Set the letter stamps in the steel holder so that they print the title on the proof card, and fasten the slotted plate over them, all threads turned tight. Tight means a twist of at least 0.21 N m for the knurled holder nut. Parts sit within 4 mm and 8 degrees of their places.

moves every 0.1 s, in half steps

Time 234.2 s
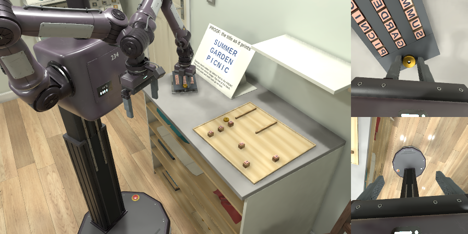C538 R468646453500600500440500420110e399558415 L507739627500600500592500461033e479601607

L497498498500388500500
L498498499500390500500
L498498499500390500500e460520514
L497498501500388500500
L498498499500388500500
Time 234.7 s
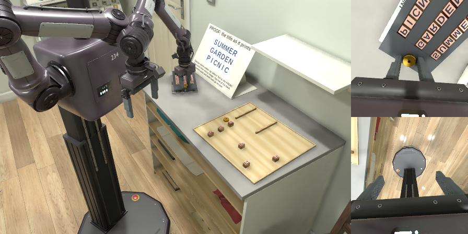C538 R468646453500600500440500420110e399558415 L507739627500600500578500563033e469605611

L497498501500388500500
L498498499500388500500
L498498499500390500500e458534509
L497498501500390500500
L497498501500388500500
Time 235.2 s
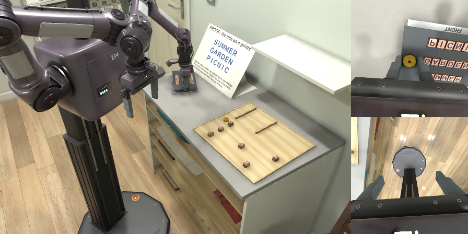C538 R468646453500600500440500420110e399558415 L507739627500600500481500598033e458614613

L498498499500388500500
L498500499501388498500
L498500499501388498500
L497498501498392499500
L497498501498408499500e473542497
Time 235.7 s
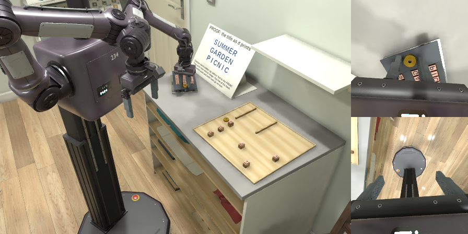C538 R468646453500600500440500420110e399558415 L507739627501600500405501532033e449623614

L498498499500430500482
L498498499500462500500
L498498499500488500500
L498498499500498500500
L498498499
hold
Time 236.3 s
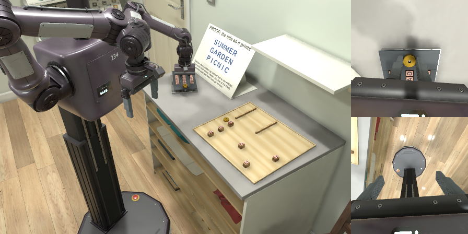C538 R468646453500600500440500420110e399559415 L507739627500600500400500507027e447628613

L498498499500506500500
L498498499500530500500
L498498499500558500500
L498498499500584500500
L498498499500602500500
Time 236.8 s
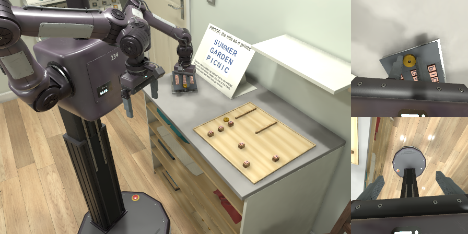C538 R468646453500600500440500420110e399559415 L507739627500600500412500547027e450623614

L498498499500610500500
L498498499500612500500
L498498499500612500500
L498498499500612500500e535470497
L498498499500612500500
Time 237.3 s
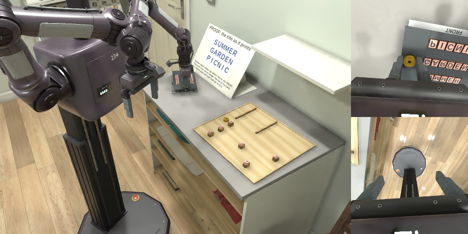C538 R468646453500600500440500420110e399558415 L507739627500600500499500600027e459613613

L498498499500612500500
L498498499500612500500
L498498499500612500500e537478491
L498498499500612500500
L500498500500612500500
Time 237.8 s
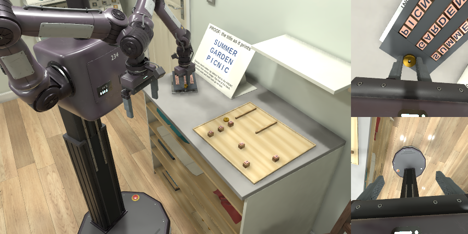C538 R468646453500600500440500420110e399559415 L507739626500600500588500547027e470605611

L500498500501612498500
L500498500501612498500e537486488
L500498500500612500500
L500498500501610498500
L500498500501612498500e532492488
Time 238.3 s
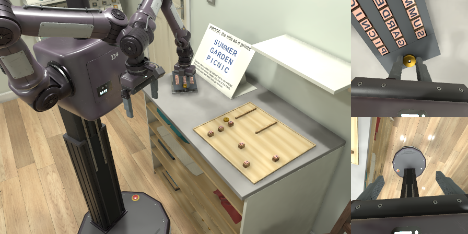C538 R468646453500600500440500420110e399558415 L507739626500600499588500453027e481600607

L500498500500612500500
L500498500500612500500
L500498500501612498500
L500498500501612498500e525500488
L500500500501612498500
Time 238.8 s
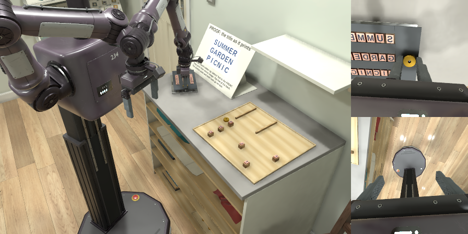C538 R468646453500600500440500420110e399558415 L507739627500600500489500401027e489599603

L500500500501612498500
L500500500500612500500
L500500500500612500500e521502490
L500500500501610498500
L500500500501612498500
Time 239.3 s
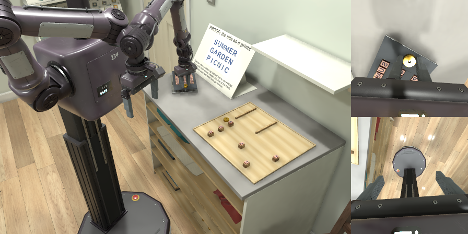C538 R468646453500600500440500420110e399558415 L507739627500600500407500463027e496599599

L500500500500610500500
L500500500500592500500
L498500499500570500500
L498498499501540498500
hold
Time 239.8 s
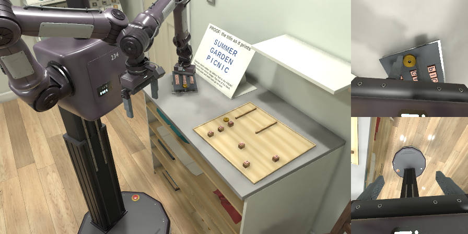C538 R468646453500600500440500420110e399558415 L507739627500600500407500537027e501599596

hold
L498498499500500500510
L498498499500500500507
hold
hold
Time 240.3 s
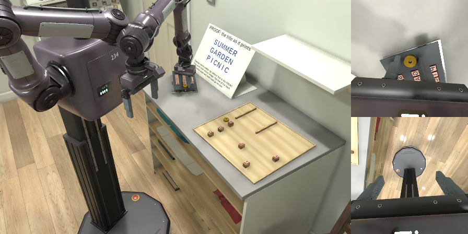C538 R468646453500600500440500420110e399558415 L507739626500600500408500538037e501599596

L497498501500494500500
L496498502500470500500
L496498502500442500500e482500512
L497498501500416500500
L497498501500398500500
